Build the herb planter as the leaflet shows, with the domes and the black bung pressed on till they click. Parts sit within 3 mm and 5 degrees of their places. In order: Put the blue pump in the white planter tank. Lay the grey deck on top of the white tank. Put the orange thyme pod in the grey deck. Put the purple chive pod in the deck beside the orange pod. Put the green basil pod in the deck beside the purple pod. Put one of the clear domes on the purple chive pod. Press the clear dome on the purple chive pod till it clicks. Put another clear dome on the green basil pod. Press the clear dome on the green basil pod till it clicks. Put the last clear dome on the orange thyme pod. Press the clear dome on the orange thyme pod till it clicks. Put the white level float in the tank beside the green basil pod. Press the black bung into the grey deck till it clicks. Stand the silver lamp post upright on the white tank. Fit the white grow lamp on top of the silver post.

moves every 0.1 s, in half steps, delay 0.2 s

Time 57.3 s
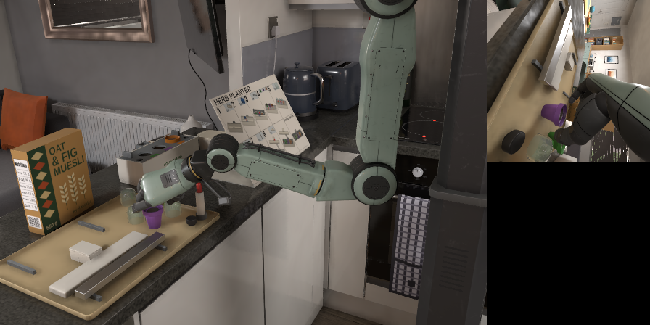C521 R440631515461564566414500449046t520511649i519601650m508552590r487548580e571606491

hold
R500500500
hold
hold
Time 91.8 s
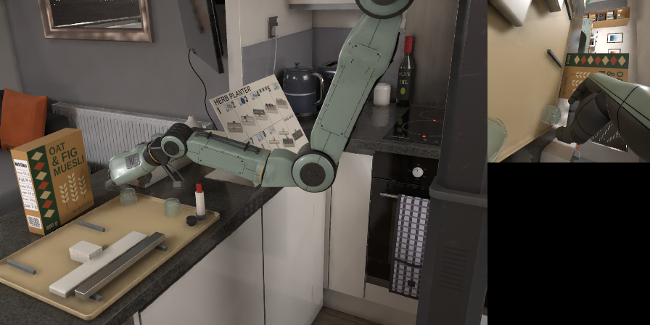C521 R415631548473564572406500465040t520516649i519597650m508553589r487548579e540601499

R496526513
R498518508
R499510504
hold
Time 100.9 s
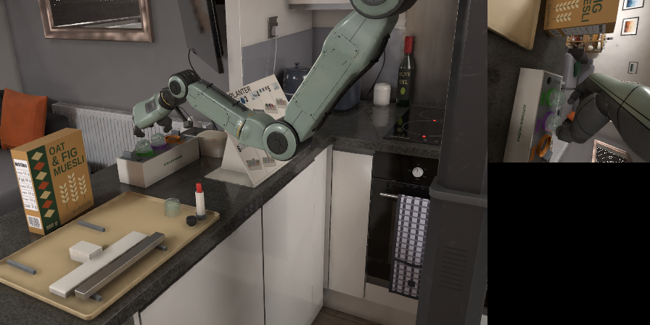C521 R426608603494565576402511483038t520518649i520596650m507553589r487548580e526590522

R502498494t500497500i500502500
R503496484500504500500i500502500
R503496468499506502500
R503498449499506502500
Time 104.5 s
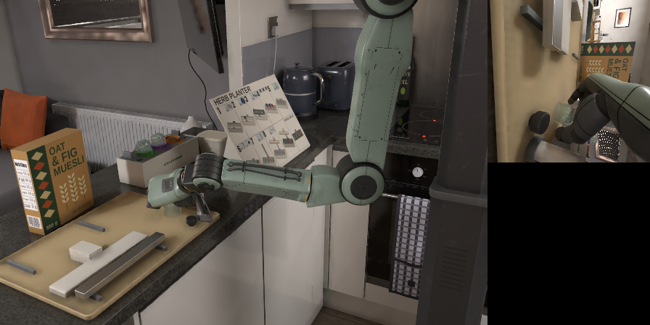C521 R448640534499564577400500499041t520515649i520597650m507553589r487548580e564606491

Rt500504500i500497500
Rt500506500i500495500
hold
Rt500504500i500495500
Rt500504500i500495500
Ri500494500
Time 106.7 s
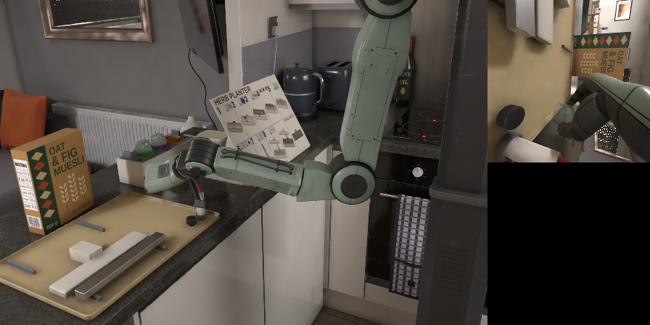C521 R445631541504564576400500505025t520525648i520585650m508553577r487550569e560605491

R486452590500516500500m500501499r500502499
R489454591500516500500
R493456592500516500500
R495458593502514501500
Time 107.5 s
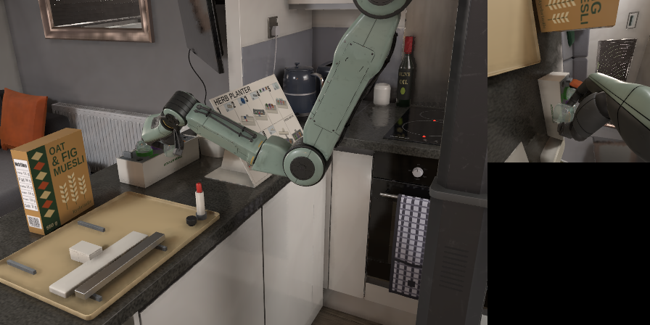C521 R442612582522565573404500529025t519525649i520585650m508554576r487552567e536599504

R495480599502508501500
R493486600
R489492601502502501500
R483502597
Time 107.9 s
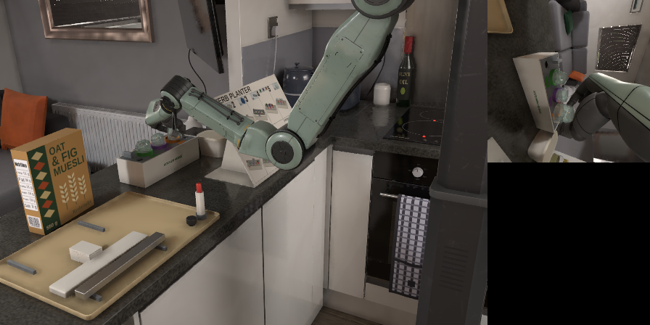C521 R441607604528565571407500536025t519525649i520585650m508554576r487552567e527593514

R477512591
R471518581499498502500
R473522561499496502500
R481526534
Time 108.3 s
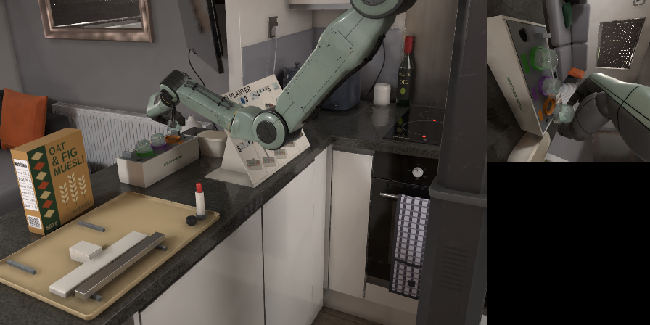C521 R437608626529564571407501537025t519525649i520585650m508554576r487552567e520585526

R490524514501496502500
R496516501
R499510498
R499506498500498500500
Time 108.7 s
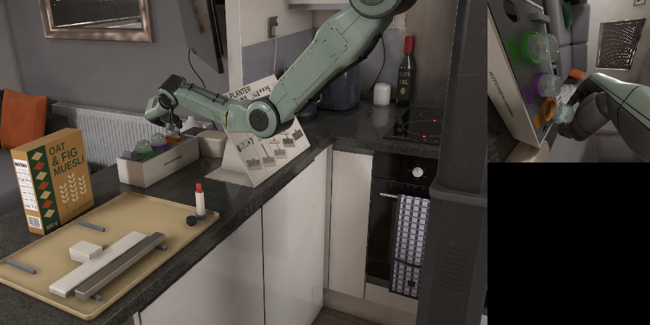C521 R434613633527565571407500535026t519525649i520585650m508554576r487552567e516579532

hold
hold
hold
R498508499
R498516499498500499500
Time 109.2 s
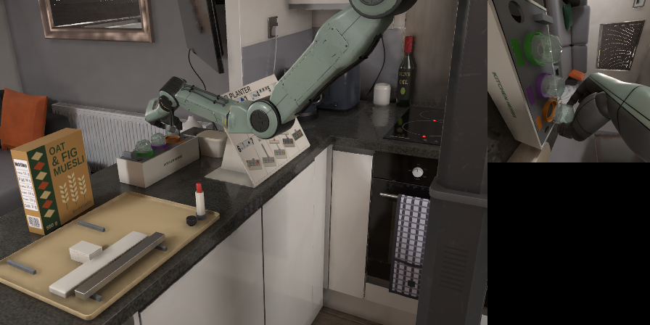C521 R434614633526565572406500535026t519525649i520585650m508554576r487552567e517579532

R498514499
R500512500
R500514500
R500514500
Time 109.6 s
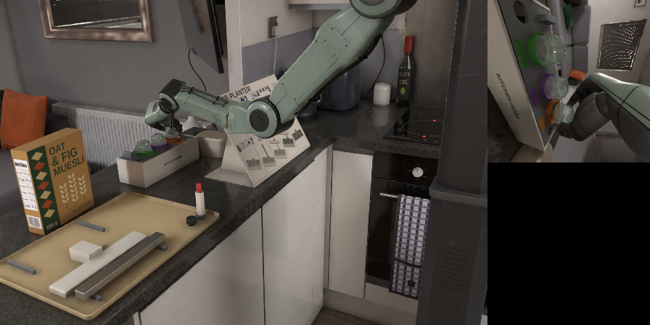C521 R434616633527565571406501535026t519525649i520585650m508554576r487552567e516579532

R500508500
hold
hold
hold
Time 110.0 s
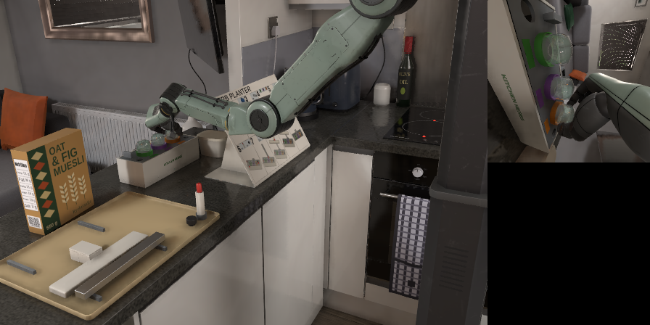C521 R434619633527565571406500535026t519525649i520585650m508554576r487552567e516579532

Rt500505499i501495499
Rt499500500i500499500
Rt500499500i500501500
hold
Rt500499500i500501500
Rt500499500i500501500
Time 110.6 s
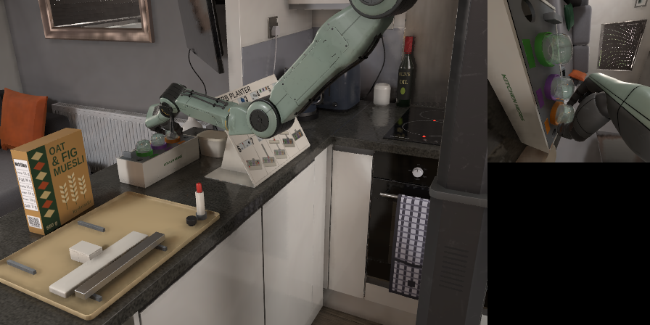C521 R434619633526565571406500535028t519523649i520586650m508554576r487552567e516579532

Rt500495500i500505500m500500501r500500501
Rt500494500i500507500m500499506r500498505
Rt501496500m500498509r500499506
Rm500498509r500499506
Rm500500507r500499506
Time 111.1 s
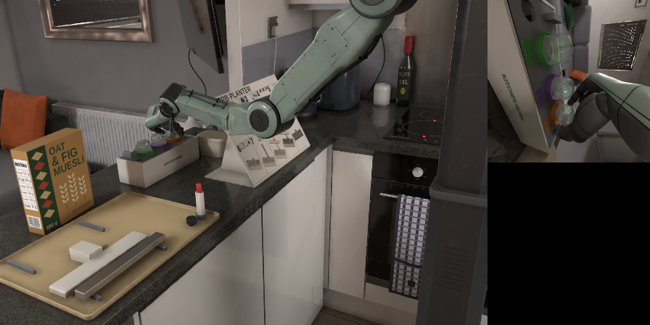C521 R434619633526565571406500535036t519518649i520593650m508553579r487551571e516579532

Rm500501505r500498505
R500496500r500498504
R500486500
R505470497499500498500
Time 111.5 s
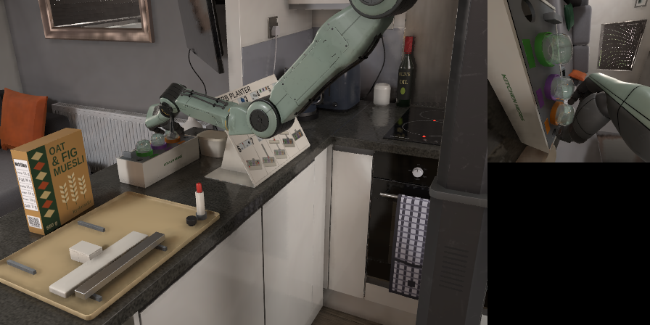C521 R434619633527565571406500535037t520517649i520594650m508552588r487549577e516579532

R514454494498502493500
R526456489497502491500
R538474484495500488500
R538492486495500488500
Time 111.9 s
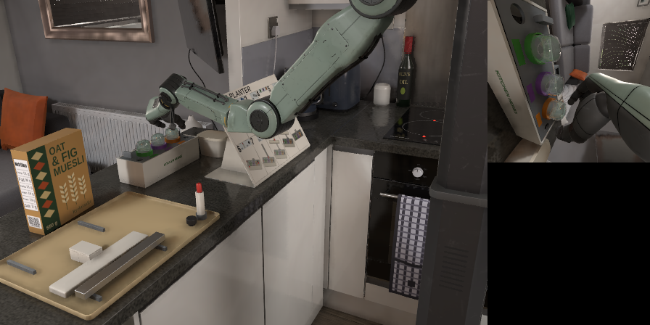C521 R436611632529565570406504535037t520517649i520594650m508553589r487548579e516579532

R523506492497500491500
R511512499
R504514501
R502518501
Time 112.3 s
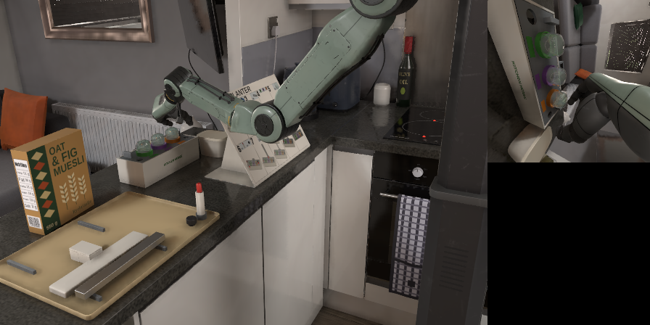C521 R442610629533565569407511534037t520517649i520594650m508553589r487548579e519582531

R502526501
R503534503i501501500
R503542503
R505544504
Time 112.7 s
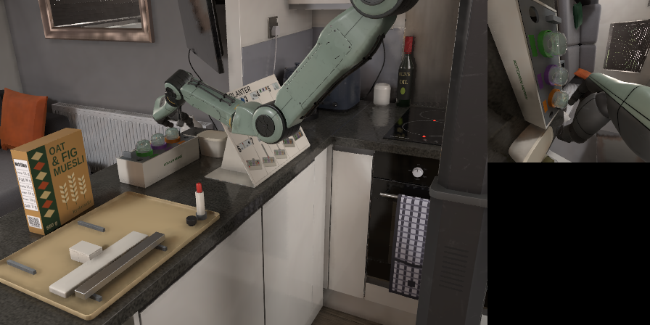C521 R442611629532564570407510534037t520517649i519593650m508553589r487548579e520582531

R505546504i502503501
R505546504
Ri502504501
R505536504
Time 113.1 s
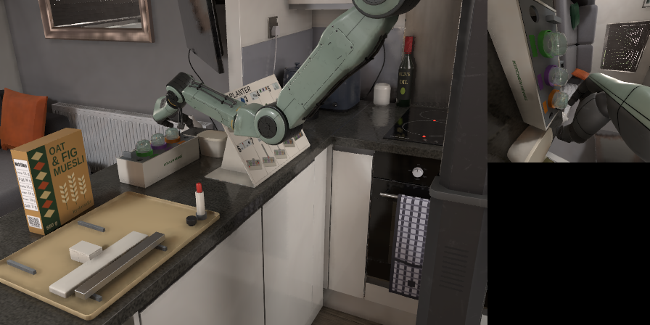C521 R442612630530563571406507534036t520517649i519593649m508553589r487548579e520583530

R504520501
R502502501i503504502
R500484500i503503501
R498478499
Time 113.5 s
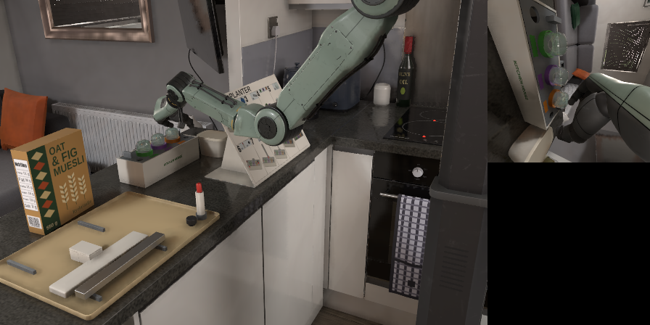C521 R443612629531564571406507534037t520517649i518594650m508553589r487548579e521583530

R500484500i500499500
Ri498498500
hold
Ri499499499
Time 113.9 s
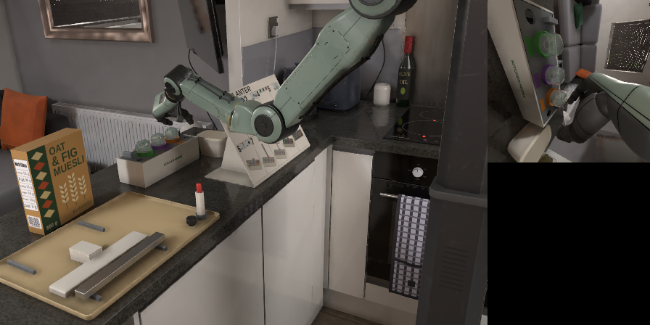C521 R443608629533565569407511534039t520517649i521597651m508553589r487548579e519582531

hold
R499500498t499502500i500498500
R501498490499498498500t500505500i500494500
R502496480495494496500t500508500i500491500
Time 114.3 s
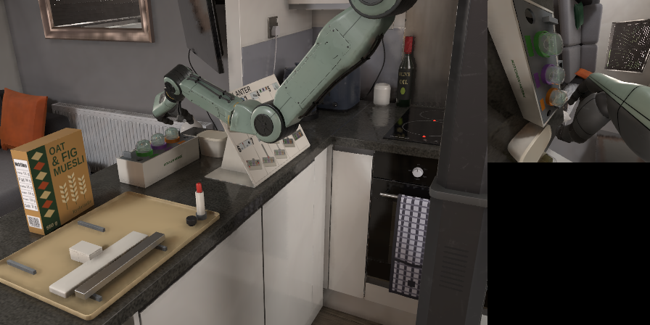C521 R443608629533565569407512534038t520517649i520595650m508553589r487548579e519582531

R503494461491490495500t500510500i500490500
R505492441487488496500t499505500i500495500
R510492419483486495500t499504500i500495500
R514492406481486494500t500499500i500498500
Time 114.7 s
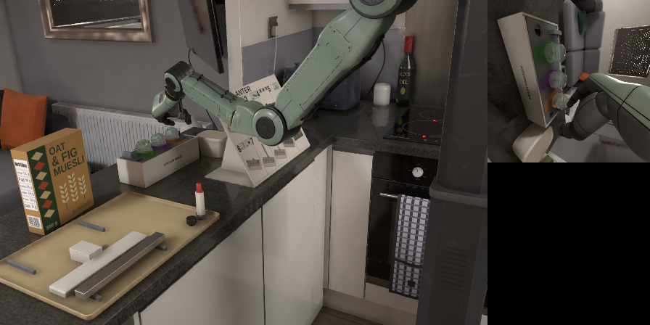C521 R443607623531567567405516528024t520526649i520585650m508553589r487548579e520583530

R520496399478486496500t501511498i502488498m500500499r500500499
R522498398476486497500t500502500i500499500m499500500r500500501
R524502399476486497500t500505499i500496499r500501500
R526506399477486499500t500497501i499505501m500500501r500500501
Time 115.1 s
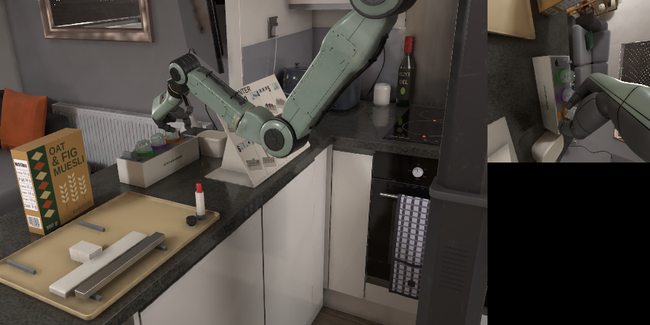C521 R446606601526576560403521514014t520532648i521577649m508553589r487548579e524588523

R530508400477488501500
R532508401476490503500
R534510402475492505500
R535514404475492505500
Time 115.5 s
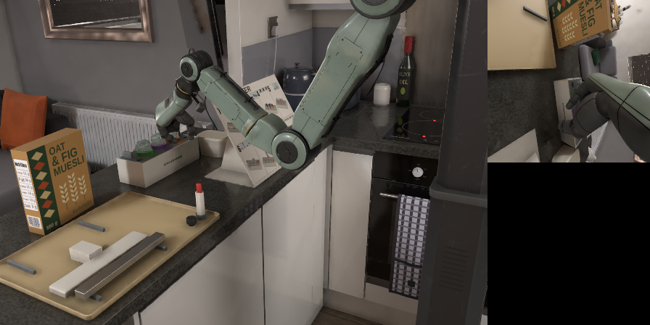C521 R452608579519585549402522500017t520531649i520581650m508553590r487548580e531594516

R537514405477492508500
R538512403479492508500
R538510401478492510500
R536508402478494510500
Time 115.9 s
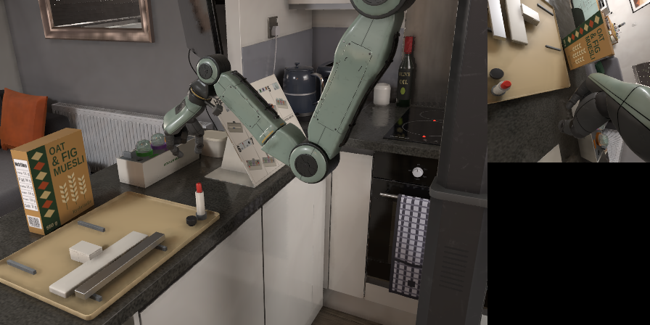C521 R459610557510593536402515490018t520530649i520581650m508553590r487548580e541600509

R532506407481494509500
R528502414484494510500
R520500433487496509500
R513500456488498507500
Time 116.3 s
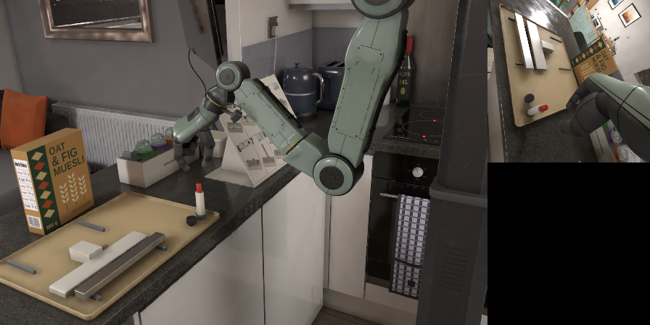C521 R466612535501597523402505483018t520530649i520581650m508553590r487548580e554604500

R506504481
R501508496
hold
hold
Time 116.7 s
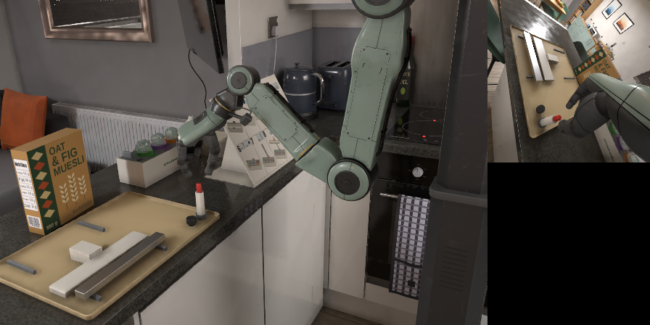C521 R469612526497598517402500482018t520530649i520581650m508553590r487548580e561605496

R500500500
hold
R500502500
R499510502
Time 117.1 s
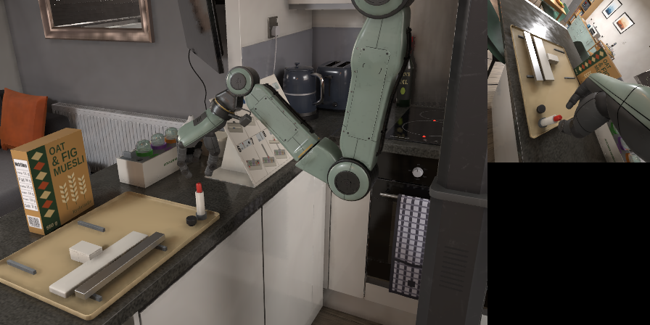C521 R469613526497598517402500482018t520530649i520581650m508553590r487548580e562605496

R499520504
R499534504
R499542504
R499534504
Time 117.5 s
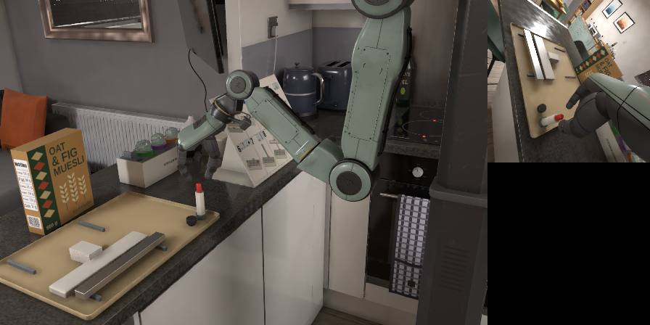C521 R468616527497599517402500482018t520530649i520581650m508553590r487548580e563605495

R499522504
R501512502
hold
R501500498
